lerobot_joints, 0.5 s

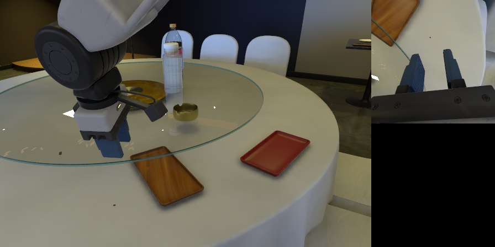R joints -46 2 28 98 -17 49 -13, 578 516 250, 21 -9 -97, -91 35 -23, 33. Camera 143 469 490, 88 -18 -44, -21 -98 -3
{"j1.pos": -45.8, "j2.pos": 1.6, "j3.pos": 27.5, "j4.pos": 98.1, "j5.pos": -16.6, "j6.pos": 49.3, "j7.pos": -12.6, "grip.pos": 35}

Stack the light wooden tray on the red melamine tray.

{"j1.pos": -42.4, "j2.pos": 10.3, "j3.pos": 28.3, "j4.pos": 90.0, "j5.pos": -21.2, "j6.pos": 52.6, "j7.pos": 7.9, "grip.pos": 35}
